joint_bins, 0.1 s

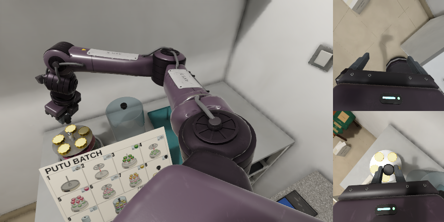R joints 79 56 -73 87 -74 -18 -68, 624 -317 281, 43 2 -90, 5 -100 0, 32. L joints 21 1 15 77 -54 -93 39, 557 264 84, 10 0 -99, 0 -100 0, 110. Torso joints 855. Base. Head -66 45. Camera 90 -76 749, 28 -65 -70, -92 -40 0

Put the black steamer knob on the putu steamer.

125 126 126 125 133 127 126 60 128 128 128 128 128 128 128 255 128 128 128 128 128 128
